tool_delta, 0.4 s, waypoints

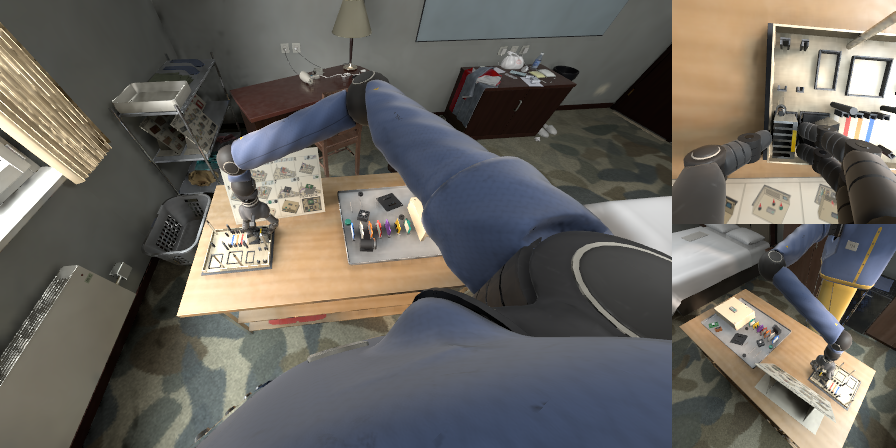R -310 781 553, -1 100 0, -99 -1 -12, 32, tips 0 -27 176, 15 27 178, -15 27 178. Base. Head -26 53. Camera 1642, 0 80 60, 100 0 0

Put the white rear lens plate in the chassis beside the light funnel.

R500500491500500500501t500500500i500501500m500501500 B500501500 E501500
